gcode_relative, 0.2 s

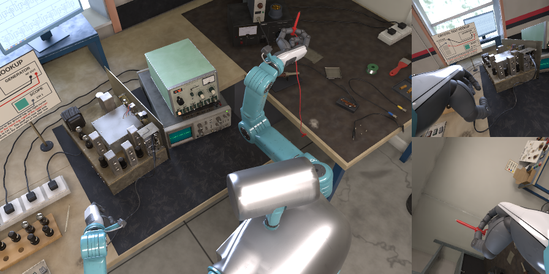R 356 -477 687, 61 -75 26, -73 -66 -17, 0, tips 19 35 106, 19 55 108, 6 45 63. L 516 264 270, 16 -43 -89, -98 0 -17, 11, tips 17 -28 106, 18 -65 107, 6 -43 74. Base. Camera -126 371 1389, 45 -41 -80, -72 -69 -5

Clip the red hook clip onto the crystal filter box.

T1 G91 G1 X19.8 Y56.4 Z-4.6 A-2.7 B-1.5 C9.7 S0.0
T1 M100 (thumb) 0.1 2.2 -2.0
T1 M100 (index) 0.8 -2.1 -2.3
T2 G91 G1 X0.0 Y0.0 Z0.0 A0.0 B0.0 C0.0 S11.0
